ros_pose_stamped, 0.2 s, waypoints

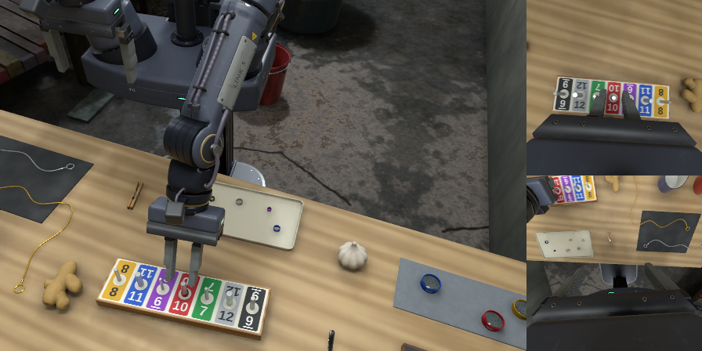R 445 19 307, 0 0 -100, 0 -100 0, 110. L 659 216 86, 49 0 -87, 0 -100 0, 28. Camera 1002 390 721, -68 -10 -73, -20 98 5
right_pose: {position: {x: 0.4451, y: 0.0185, z: 0.3066}, orientation: {x: 1.000, y: 0.000, z: -0.001, w: 0.001}}
right_gripper: {position: 0.1100}
left_pose: {position: {x: 0.6595, y: 0.2160, z: 0.0865}, orientation: {x: -0.967, y: -0.001, z: -0.256, w: 0.002}}
left_gripper: {position: 0.0279}

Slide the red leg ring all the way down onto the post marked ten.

right_pose: {position: {x: 0.4451, y: 0.0183, z: 0.3061}, orientation: {x: 1.000, y: -0.001, z: -0.001, w: 0.000}}
left_pose: {position: {x: 0.6479, y: 0.2155, z: 0.1245}, orientation: {x: -0.967, y: -0.001, z: -0.255, w: 0.002}}
